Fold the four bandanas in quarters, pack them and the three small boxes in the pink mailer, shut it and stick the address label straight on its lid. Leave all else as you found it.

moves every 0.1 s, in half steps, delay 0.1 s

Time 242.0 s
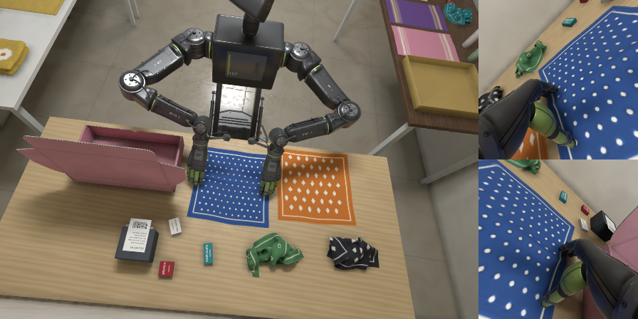C564 R489770363500600500489500401096t515487623i521605624m504611624r487607621l472604602e422705417 L555770353500600499512501599096t515513623i521395624m504389624r488393621l473399604e630711404

Rm499493502 Li500499500m500509502
Rm499492502 Lm500509502
Ri500503499 Lm500509502
Ri501504499m500492502 Lm500509502
Ri501505498
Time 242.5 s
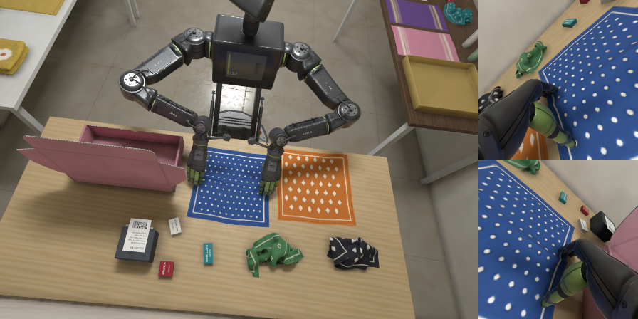C564 R489770363500600500489500401096t515487623i521605625m504608625r487607621l472604602e422705417 L555770353500600499512501599096t515513623i521394624m504392625r488393621l473399604e630711404

Ri500502499
Rm500492502 Lm500508501
Ri500499500
R500506504
Rm500492501
R498504505 L502506503
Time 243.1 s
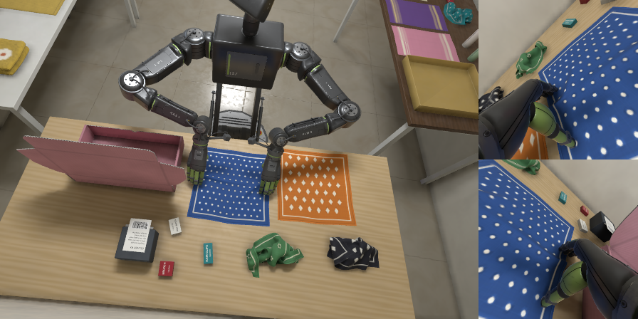C564 R489770363500600499489499401096t515487623i521606624m504607625r487607621l472604602e422705417 L555770353500600499512501599096t515513623i521394624m504395625r488393621l473399604e630711404

Lm501505502
R500506504
hold
L500506504
Rm501496501 Lm500504501
hold
R500504504m501497501
Rm501497502 Lm500503501
R500506504m501498502
hold
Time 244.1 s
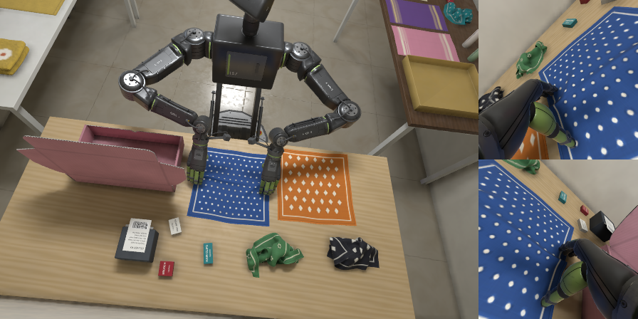C564 R488770363500600500488500401096t515487623i521606624m504605626r487607621l472604602e422705417 L555770353500600499512501599096t515513623i521394624m504395626r488393621l473399604e630711404

R500506504 L500506504m500503501
Lm500502501
Rm501499500
hold
R502504503
hold
R501504502
Rm500499500 L502504503m500502500
hold
Lm500502500
Rm501500501 L499506503
R500504504 Lm500501501
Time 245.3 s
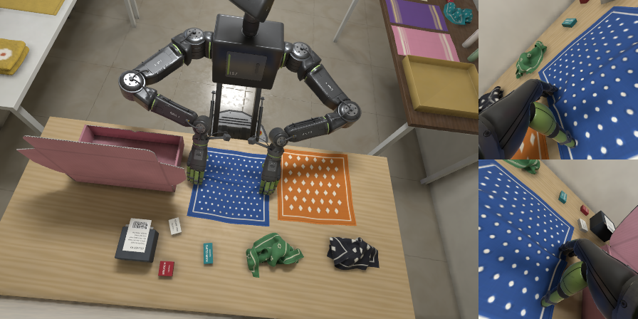C564 R489770363500600500488500401096t515487623i521606624m504605625r487607621l472604602e422705417 L555770353500600499512501599096t515513623i521394624m504394625r488393621l473398604e630711404

Rm501501501 Lm500501501
hold
R501506502
hold
Lm500501501
R499504503
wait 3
Rm500499500
L502504503
R501506502
Rm499500500 L501506502m500501500
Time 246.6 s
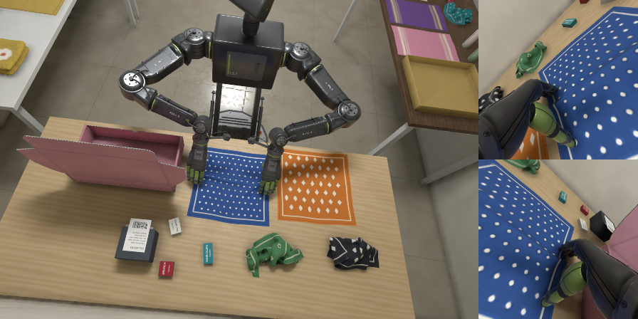C564 R489770363500600500488500401096t515487623i521606624m504606625r487607621l472604602e422705417 L555770353500600499512501599096t515513623i521394624m504394625r488393621l473398604e630711404

hold
R499504503
hold
Rm500499501
Lm500500501
hold
R499506503
Rm500499501
hold
L501504502
hold
hold
R499504503 L501506502
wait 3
R500506500m501498501
L501504502
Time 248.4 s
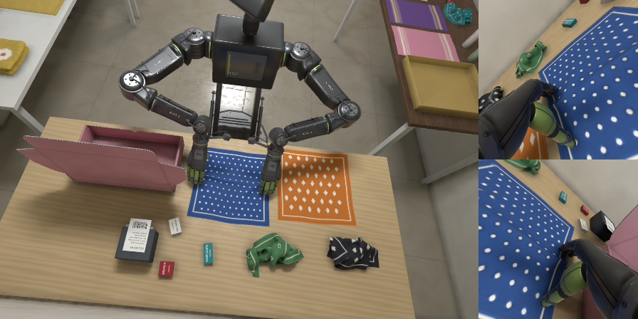C564 R489770363500600500489500401096t515487623i521606624m504607625r487607621l472604602e422705417 L555770353500600499512501599096t515513623i521394624m504394625r488393621l473398604e630711404

R499506503
L501506502
R499504503
hold
Rm500499500 L501504502
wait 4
R501496502 L500496500
R501488497 L499490498
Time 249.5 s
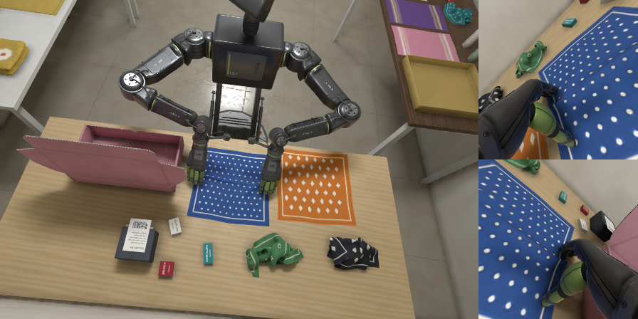C564 R489770363500600500489500401096t515487623i521606624m504606625r487607621l472604602e422705417 L555770353500600499512501599096t515513623i521394624m504394625r488393621l473398604e630711404

R501482490 L500486491m500501500
R501484486500502500500m500501500 L499484487
R501490477 L498490480m500500499
R501496470 L497496474
R500502470 L497502474m500499500
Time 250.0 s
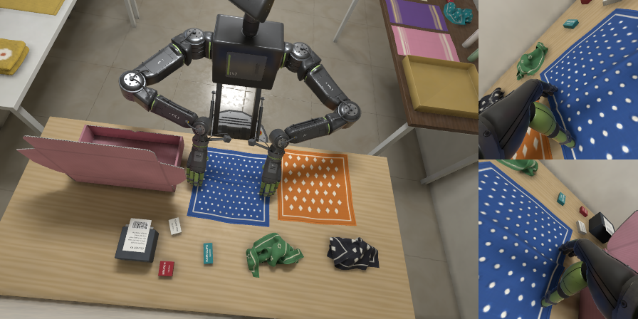C564 R489767358500600501488501401096t515487623i521606624m504606625r487607621l472604602e424704415 L555767349500600501512499599096t515513623i521394624m504394625r488393621l473398604e628710403

R499506478 L497506479
R498510488 L499508487
R498512497 L500510496
R500508500 L500506500
L501502502
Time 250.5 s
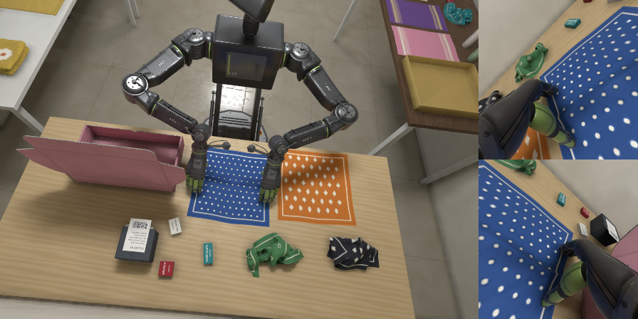C564 R489770354500600501488501401096t515487623i521606624m504606625r487607621l472604602e425706414 L555769345500600501512499599096t515513623i521394624m504394625r488393621l473398603e627712402

hold
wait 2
R501504502 L501504502
R501506502 L501506502
R499506503 L501506502
R499506503 L501508502502500499500
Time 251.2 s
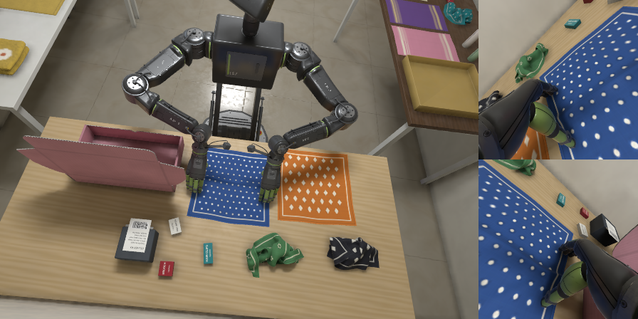C564 R489770354500600500487500401096t515487623i521606624m504606625r487607621l472604602e425706414 L555770345500600500512500599096t515513623i521394624m504394625r488393621l473398603e627712402

R499508503
hold
R499508503 L501508502
L501510502
R499510503
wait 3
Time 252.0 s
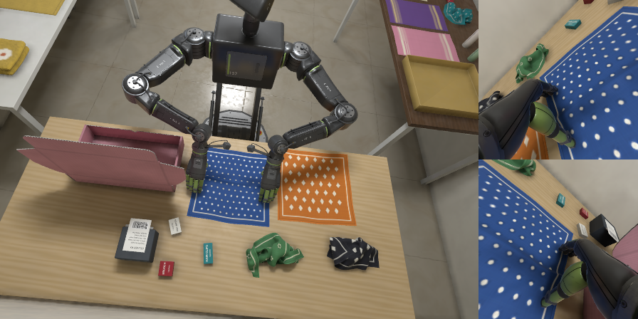C564 R489770354500600499487499401096t515487623i521606624m504606625r487607621l472604602e425706414 L555770345500600498512502599096t515513623i521394624m504394625r488393621l473398603e626712402

Rm500500501 Lm500499501
R499508503502500499500t499501500 L501508502502500499500t500499500
hold
R499510503
L502510503503500501500
hold
L501508502
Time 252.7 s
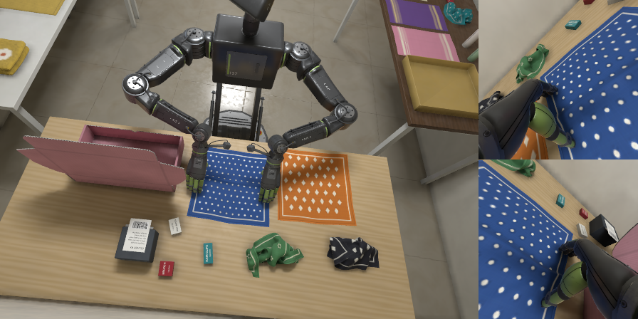C564 R489770354500600499487499401096t515487623i521606624m504606625r487607621l472604602e425706414 L555770345500600497512503599096t515513622i521394624m504393625r488393621l473398603e627712402

Rt500502500
Lt501498501
Lm500501501
Rt501503501 Lm500501500l499498499
Rt501503501 Lt501498500
Rt501504501 Lm500502500
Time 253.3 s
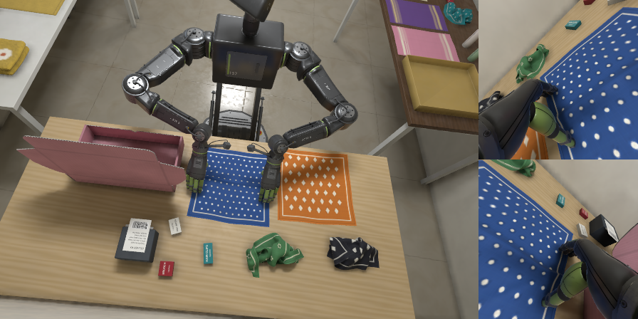C564 R489770354500600499487499401096t515488622i521606624m504607625r487607621l472604602e425706414 L555770345500600498512502599096t515512623i521394624m504393625r488393621l472397603e627712402

Rt501505501
Rt501504501m501500501 Lm500502501
Lt501498500
R498510501 Lt501497500
Rt501501500m501500500
Lt500497501m500503501
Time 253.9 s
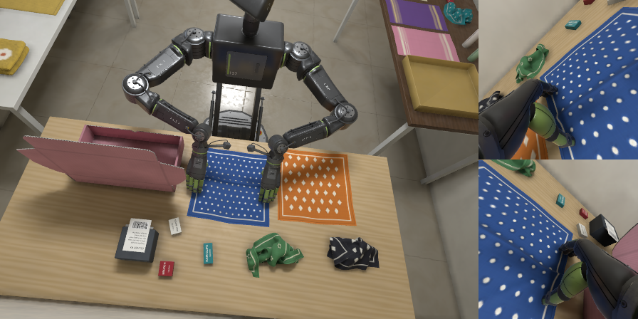C564 R489770354500600499487499401096t515490623i521606624m504607626r487607621l472604602e425706414 L555770345500600498512502599096t516510622i521394624m504393625r488393621l472396602e627712402

Lt500497501
hold
Rt501502501
hold
Rm501499501
Rt501502500 Lm501503501
hold
Lt499498501
Rt501502501 Lm500504502
Rt501502501 Lt499498500
Lt499499500
Rm500499500 Lm501504501
Rt500503501i500499501r500498500l500499500 Lt500497501i500501500m501504500r500502500l500501500
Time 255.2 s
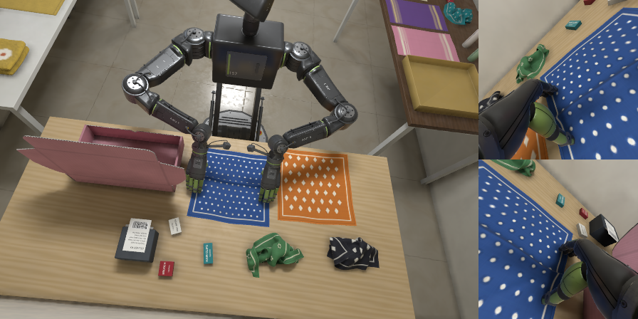C564 R489770353500600499487499401096t516491623i521606624m504606625r487607621l472604602e425706414 L554770345500600497512503599096t515509623i521394624m504394626r488393621l472396602e627712402

Rt499518502i500483502m500488500r500487500l500491505 Lt500482502i500512501m500513499r500513500l501509505
R499508503t499517501l500492504 Lt500483502i500512501m500512500l500508504
Rm500487500r500488500 Lt500484501i500511500m500512500r500512500
Rt501512500i500491499m500488500r500488500l501489503 Lt501487500i500510499m500513500r500512500l500511503
Rt501507500i500497499m500488500r500489500l500494502 Lt501489500i500511500m500512500r500512500l500506502
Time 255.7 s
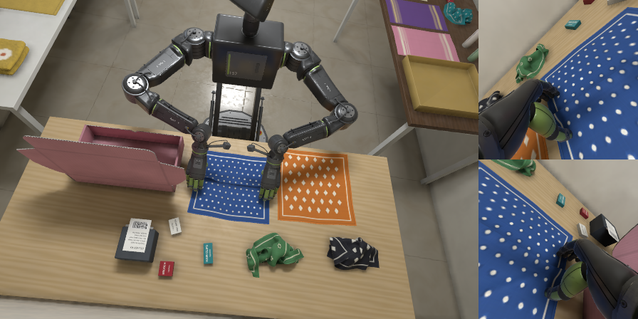C564 R489770353500600500488500401072t514504624i521588626m504593625r487590621l473591608e425706414 L554770345500600499512501599074t514497624i521410625m504407625r488410621l473409608e627712402

Rt501507500i500496500m500489500r500495500l500495501 Lt501495500i500505500m500511500r500505500l500505501
R499508503t501507500i500496500m500495500r500497500l499500499 L501508502t501494500i500504500m500505500r500503500
Rt501503500i500498500m500500501r500496500l499498499 L501508502502500499500m500504500l499499499
Rt501516500i500492500m500498500r500495500l499498498 Lt501494500l499497498
Rt502528497i500486499m500494500r500496500l499497498 Lt501491500i500505500r500505500l499503498
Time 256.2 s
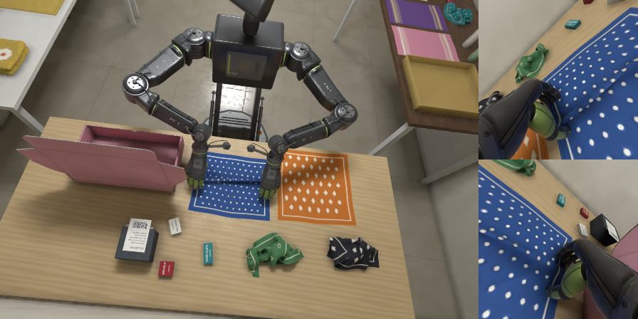C564 R489770353500600500488500401061t515507624i521583625m504584625r487581621l473582611e425706414 L554770345500600499512501599060t515492624i521417625m504417625r488417621l473418611e626712402

Rt502530496i500485499m500493500 L502508503t501480499i500511500m500506500r500506500l499503498
Rt502520497i500489499m500492500r500494500l500495500 Lt502473496i500515498m500508499r500506500l499504498
Rt500505500m500492500r500491500l500491500 Lt501481498i500511499r500505500l500503499
Rt499496502r500490500l500490500 Lt500493499i500507499m500507500r500508500l500507500
R499508507t499494502m500496500r500492500l500492500 Lt499503501r500509500l500509500
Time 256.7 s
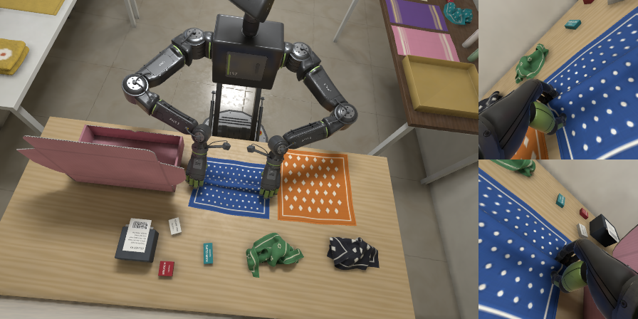C564 R489770353500600499487499401020t516535622i521568624m504573624r487572622l472574609e425706414 L554770344500600499512501599026t516468622i521430624m504425624r488425622l473423609e627712402

Rm500497501r500494500l500495500 L501508506t499505502i500502501m500504501
Rt499494502i500499501l500497500 Lt499505502m500503501r500505500l500505500
R500510504t499494502i500500501l500498500 Lt500505501l500503500
R500510504r500498500l500498500 Li500501500m500502500r500503500l500503500
Ri500500501m500499500r500498500l501497500 Lt500504501m500502500r500503500l500503500
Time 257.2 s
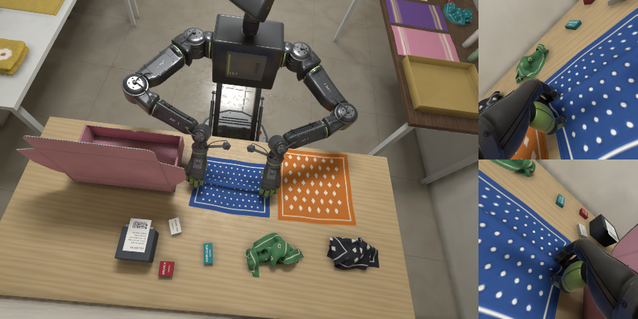C564 R489770353500600499487499401021t515532623i521566625m504569625r487565622l472566609e425706414 L554770344500600498512502599026t515472623i521432625m504430625r488435622l472433609e627712402

Rr500498500 Lt500503501
Rt500499500i500497500m500498500 Lt500499500i500503500m500502500
R498510505t501511497i500492498m500495499r500498500l500499500 Lt501489497i500508498m500504499
R499508507t502522492i500486496m500492498 L502508503t502478493i500514497m500507498
Rt503526489i499484494m500491497l500499500 Lt503474490i499515496m500508498r500501500l500501500
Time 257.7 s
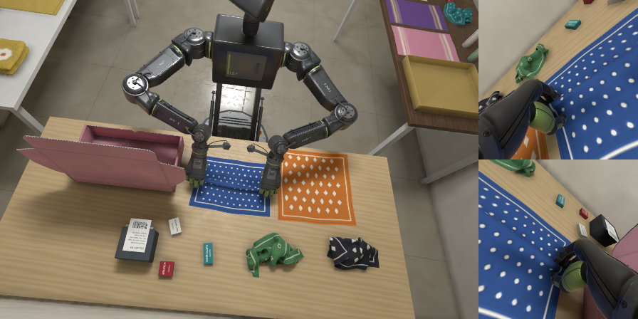C564 R489770353500600499487499401008t516539621i521560624m504564624r487562622l473564609e425706414 L555770344500600499512501599010t516462621i521440623m504435623r488437621l472435609e627712402

R500506504i499487495m500493498r500498500l500498500 Li499511497m500507499r500502500l500502500
Rt502514494i499488496r500497500l500497500 Lt501487495i499510497m500506499r500504500l500504500
Rt502514494m500497500 Lt502486495i500511497m500505500r500504500l500504500
Rt503515494i500486496m500497500r500498500l500497500 Lt502486494i500512496m500505499r500504500l500504500
Rt503516493i500485495m500496499r500497500l500497500 Lt502485493i500514495m500506498r500503500l500503500
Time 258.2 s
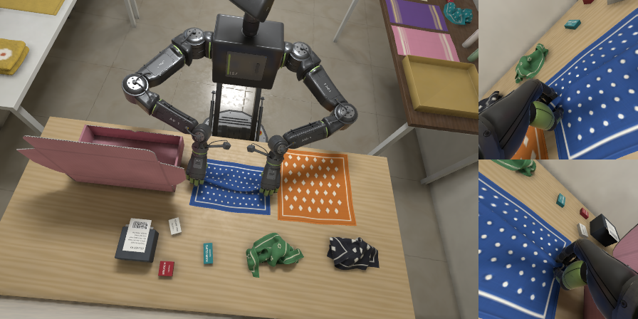C564 R489770354500600499488500401000t516546619i520559624m504558623r487558622l473560609e425706414 L554770345500600499512501599000t517455619i521442624m504441624r488442622l472440609e627712402

R499508503i500484495m500495499l500497500 Lt502484493i499515495m500507498r500503500l500503500
R499508503t502517492i499484494r500497500
Rt502518492i499484494m500495499l500498500 Lt502483492i499515495m501507498r500502500l500502500
R499506503i499483493m500495498r500498500l500498500 Lt502482491i500516494r500502500l500502500
Rt503519491 Lm501507497r500502500l500502500
Rm501494498r500498500 Lt502481491i499516494
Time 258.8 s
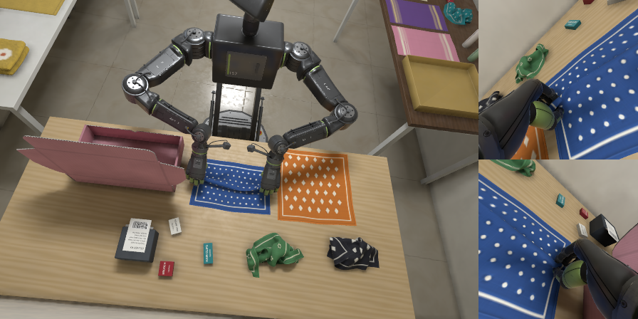C564 R489770353500600499487499401000t516546620i523558625m504557624r487554622l472556609e425706414 L555770345500600499512501599000t517456620i521443624m504443624r488446622l472444609e627712402

Rl500499500 Lm500507497r500501500
L500506504i498516494r500501500l500501500
Ri497482493 Lt502480491i499517493r500502500
Rt502519490 Lm501507497l500502500
Rm500494497l500499500 Li499518493
R500506504i496482493r500499500
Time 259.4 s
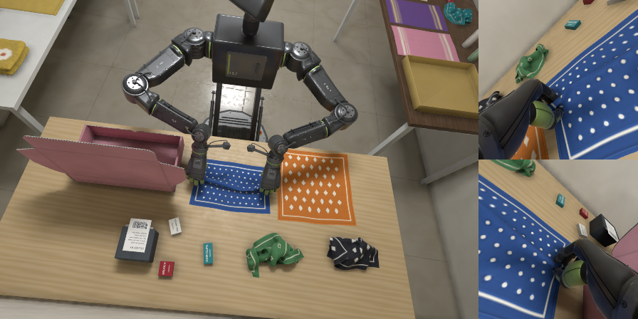C564 R489770353500600499487499401000t516546620i524557625m505556624r487553622l472555609e425706414 L554770345500600499512501599000t516455621i520442625m504444625r488448622l472446609e627712402

Lt503480490
Li501519493m500508497r500501500
R499506503t503520490m500494497 L504506503
Ri498481492 Lt503479489l500501500
Lt502478489i497519492m501507497r500501500
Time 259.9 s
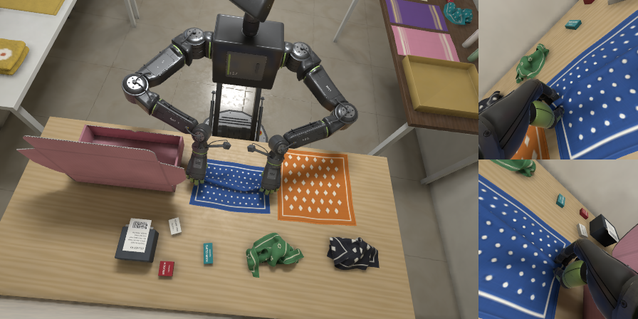C564 R489770353500600499488500401000t515546620i522558626m504556624r487552622l472554609e425706414 L555769345500600499512501599000t517455621i524443626m504447624r488449622l472447609e627712402

Rm500493497l500499500 Ll501502500
Lr500501500
Li496519492
Rt503521490
Rr500499500
Lr500501500
R499506503
R499500503i497480492 L499502503
R499490503 L499492503
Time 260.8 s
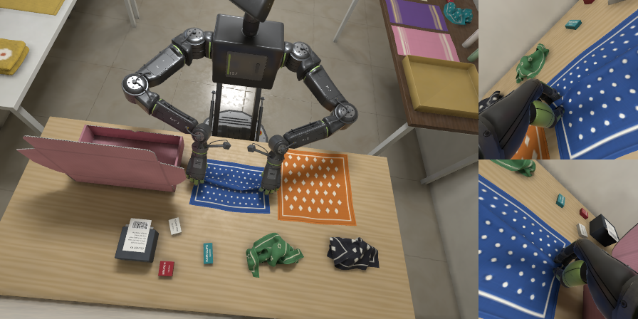C564 R489770354500600500487500401000t515547621i522558626m503556624r487551622l472553609e425706415 L555769345500600499512501599000t518454621i526444626m504448624r488451622l473449609e627712402

R498476501 L500478504
R498460501t504521489m501493497l500499500 L500462504
R499452503r500499500 L500454504
R501452502 L502452503m500507497
R500454500 L501454502
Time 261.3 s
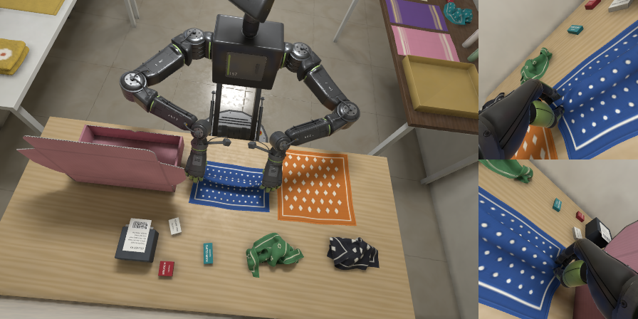C564 R488760353500600500488500401000t514547621i519558626m503555624r487550622l472552609e424702415 L555760345500600500512500599000t518454621i526444626m504448624r488451622l473449609e628708402

R502454499500498500500e501472502 L500454500502498499500
R500452500m501493497 L499454503t501478489i494519492l500501500e498472497
R501454502502496499500 L502454503500498500500
R500452500 L501450502500496500500
R500458500501498502500i500479492 L502456503i493520492m501507497r500501500
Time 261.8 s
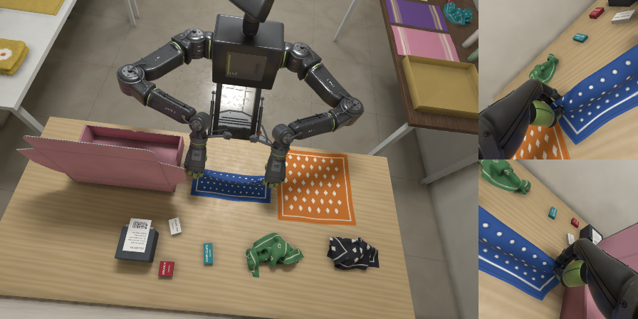C564 R489748353500600501490501401000t514547621i519558626m503555624r487550622l472552609e423695416 L555748345500600500510500599000t518453621i527443626m504449624r488451622l473450609e627702402

R500452500501498502500 L499452503500498500500t501478488l500501500
R503452501500496500500t505522489i501479491 L501454502500496500500
R500460500i503478491m501493497 L501458502t502477488i494521491m501507496r500501500
R498472501500498500500l501499500 L500470504
R501480502r500499500 L499482503
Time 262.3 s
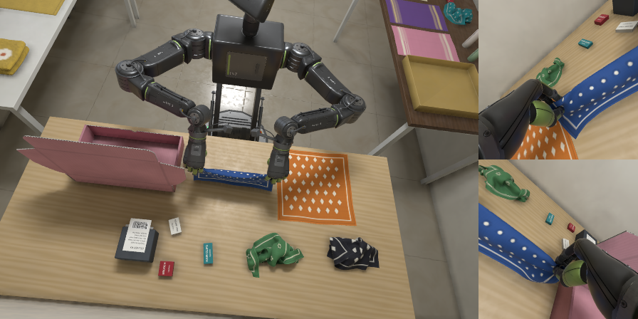C564 R488738353500600501492501400000t515546621i519558626m503555625r487550622l472552609e424690417 L555737346500600501508499600000t518454622i530446626m504449625r488453622l473451609e627697402

R501490502t504523488m501492496 Li490518492
Lm500508496
L499498503
hold
L499498503500498500500
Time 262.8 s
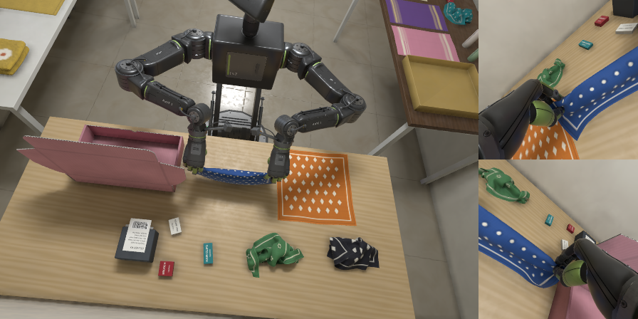C564 R489737352500600501493501400000t515547621i519559627m503555625r487549622l473551609e424690417 L555737345500600501508499600000t518453622i530446626m504449625r488453622l473451609e626697402

L501498502
hold
hold
hold
hold
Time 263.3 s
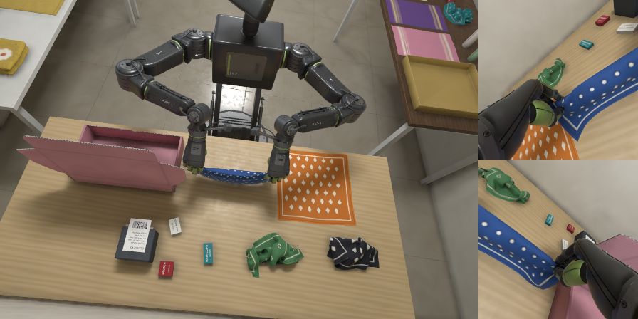C564 R489737353500600501493501400000t515547621i519559627m503555625r487549622l473551609e424690417 L555737345500600501507499600000t518453622i530446626m504449625r488453622l473451609e626697402

hold
hold
hold
hold
hold
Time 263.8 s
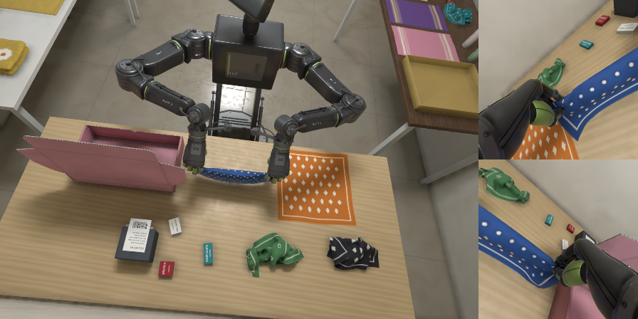C564 R489737353500600501493501400000t515547621i519559627m503555625r487549622l473551609e424690417 L555737345500600501507499600000t518453622i530446626m504449625r488453622l473451609e626697402

hold
R502498512 L503496514
R507496526 L507496526
R511494537 L511494537
R514494545 L514494545e523492517
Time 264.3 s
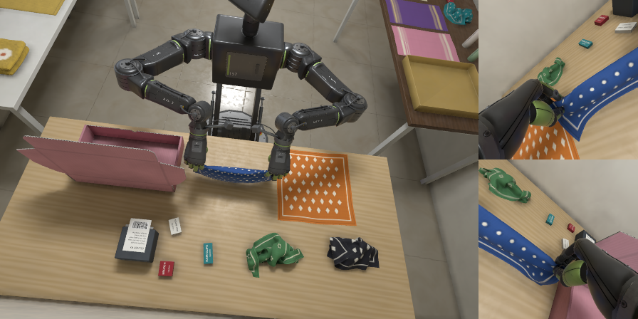C564 R490736357500600501493501400000t515547621i519559627m503555625r487549622l473551609e423690417 L556736350500600500507500600000t518453622i530446626m504449625r488453622l473451609e629697403

R512496551499500498500 L512496551
R509496550 L509496550
R508498551 L508498551
R505500554500500500500 L505498554
R505500559e492488511 L504500557
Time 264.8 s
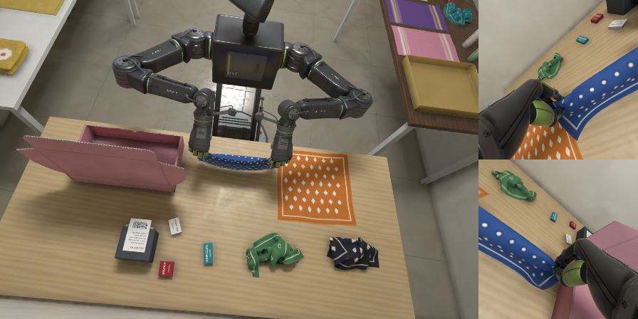C564 R492736371500600500492500400000t515547621i519559627m503555625r487549622l473551609e420689420 L559736364500600500507500600000t518453622i530446626m504449625r488453622l473451609e635696408

R506500556e493490508 L504500557
R503502542e496500505 L504502544
R501508522e498506501 L501508522
R499524498e501510497 L499524498
R497538479 L497538479
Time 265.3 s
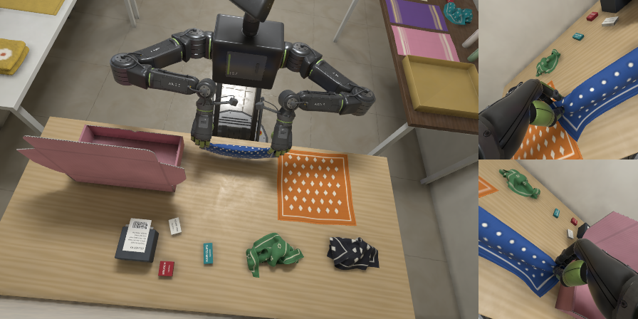C564 R493739379500600500492500400000t515547621i519559627m503555625r487549622l473551609e419689421 L559739372500600500507500600000t518453622i530446626m504449625r488453622l473451609e637697410

R498542471 L498542471
R496540472 L499540473
R497538474 L497538474
R497538474 L497536474
R498536471 L498536471e491512491
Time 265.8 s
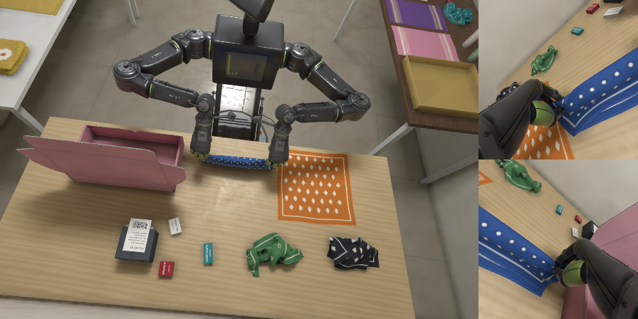C564 R492751371500600500492500400000t515547621i519559627m503555625r487549622l473551609e420696419 L559750364500600501507499600000t518453622i530446626m504449625r488453622l473451609e635703408

R497534470498500501500 L500534470
R497534470 L499532469
R497532470 L497532470
R496530468 L497532470
R496532468 L498530467
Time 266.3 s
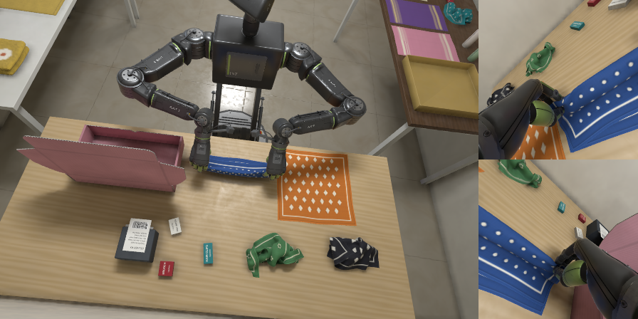C564 R492760362500600500492500400000t515547621i519559627m503555625r487549622l473551609e422701416 L558760355500600501507499600000t518453622i530446626m504449625r488453622l473451609e632707405

R497528465e512512489 L498528464
R497526465e514508488 L498526464
R499518473 L498520471
R497512483 L499512482
R498504492
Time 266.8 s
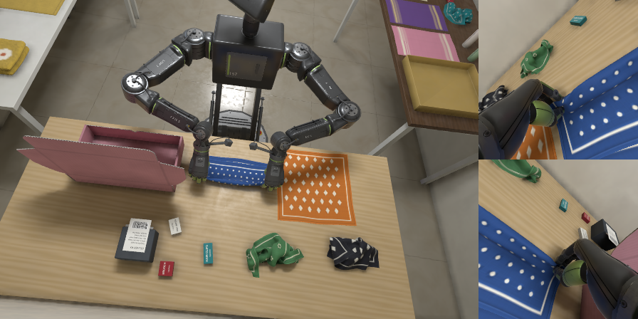C564 R491767354500600500492500400000t515547621i519559627m503555625r487549622l473551609e425704414 L558767347500600501507499600000t518453622i530446626m504449625r488453622l473451609e629710403

L498498501
hold
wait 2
Rt503518491i501482493m501496498r500504501l499503501 Lt501482491i490514494m501504497r499496501l498497501
R501496502t501495501i502501499m501511501r499516502l497515503 Lt498505500i492499499m500488501r498481503l498487503
Rt499467504i501518500m501525502r499533501l498531502 Lt498533504i494476501m500469502r498464501l497470502
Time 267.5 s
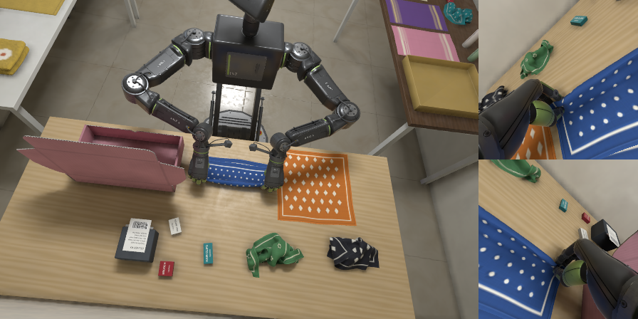C564 R491767353500600500492500400000t516546621i520559627m503555625r487551622l472553610e425704414 L558767346500600501507499600000t517453621i526444627m504448625r487451622l472449610e628710403

Rt499458503i500529499m501529501r500533499l500529500 Lt499541504i498472500m500466501r499465499l501463498
Rt499463501i500527499l503520498 Lt500538501i498475499m500475499r502477498l501477498
Rt500483499i500515499m500513499r501511499l502512497 Lt500518499i499484498m500488499r502490498l501486497
Rl501508498 Lr501496499l502495498
Rr500503500 Li500496500
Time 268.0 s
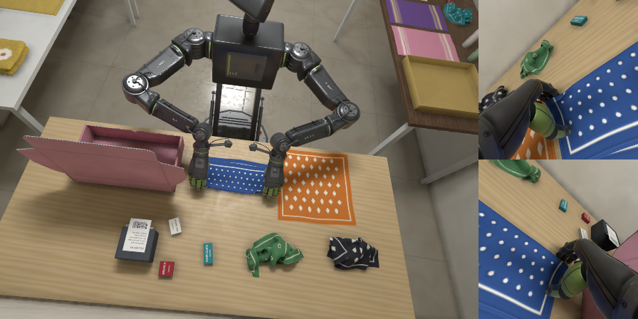C564 R491767353500600500492500400068t515504624i521589626m504587626r487588622l472588610e425704414 L558767346500600501507499600069t515495624i521413626m504411626r488412622l471411609e628710403

hold
Ll500499500
hold
L500496500
hold
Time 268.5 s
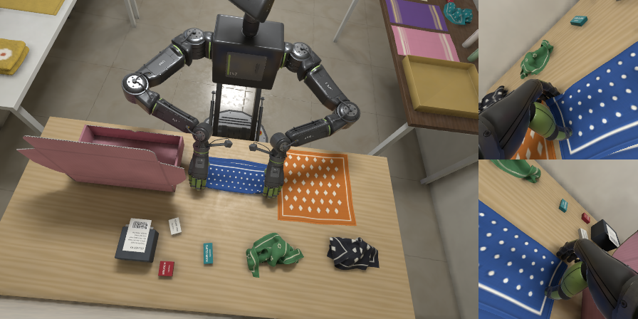C564 R491767353500600500492500400070t515504624i521589626m504589626r487590622l473590609e425704414 L558767346500600501507499600071t515496624i521411626m504410626r487410622l472408608e628710403

R500496500
L501496502
hold
R499496503
L498496501
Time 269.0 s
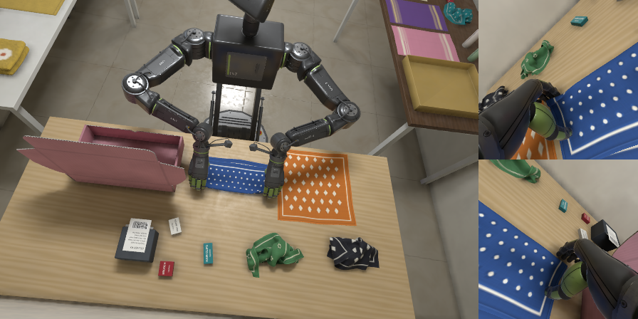C564 R491767353500600500492500400070t515504624i521589626m504589626r487590622l473590609e425704414 L558767346500600501507499600071t515496624i521411626m504410626r487410622l472408608e628710403

hold
hold
R500498500
hold
hold
R502490499 L501490497
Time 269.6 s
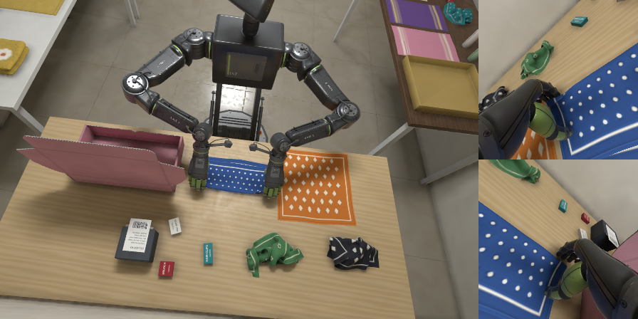C564 R491767353500600500492500400070t515504624i521589626m504589626r487590622l473590609e425704414 L557766346500600501507499600071t515496624i521411626m504410626r487410622l472408608e628710403

R503482494 L501482493
R503472489 L500474491
R506466490 L500468491
R506464494 L500466496
R506464499 L499464498e495478496
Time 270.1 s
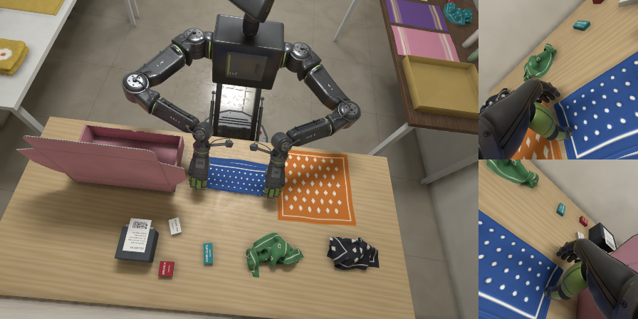C564 R492762350500600500492500400070t515504624i521589626m504589626r487590622l473590609e426702413 L557762344500600501507499600071t515496624i521411626m504410626r487410622l472408608e628708403

R506464503 L499464498
R507464505e507480496 L500464500
R507464505e507478496 L500464500
R507464505e506478499 L500464500
R506472506 L501472502
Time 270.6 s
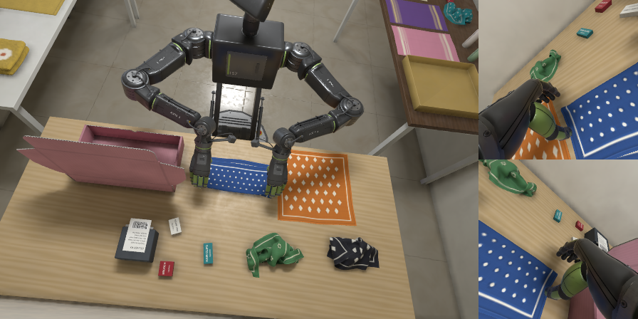C564 R494752350500600500492500400070t515504624i521589626m504589626r487590622l473590609e427697413 L557752343500600501507499600071t515496624i521411626m504410626r487410622l472408608e628702402

R504480507 L502480503
R504486503 L500486500
L498496501
hold
hold
